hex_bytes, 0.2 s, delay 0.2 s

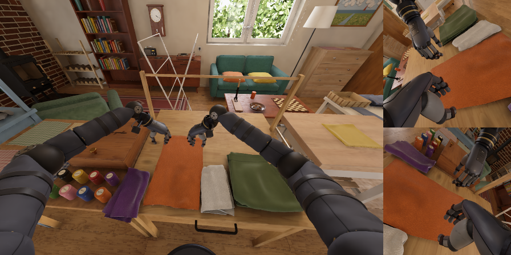R 33 514 449, 13 99 -2, -95 13 29, 36, tips 15 21 125, 21 73 125, 4 73 125, -13 73 122, -28 75 109. L -168 513 464, -13 99 0, -98 -13 -15, 36, tips 15 -21 124, 21 -72 126, 4 -72 125, -13 -73 122, -28 -75 109. Base. Head 0 41. Camera 1438, 0 66 75, 100 0 0

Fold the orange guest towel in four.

76F8378427C881D9959F580080080080080080080080080080080080080080080076C7BB83C8258396539FA800800800800800800800800800800800800800800800800800800800800
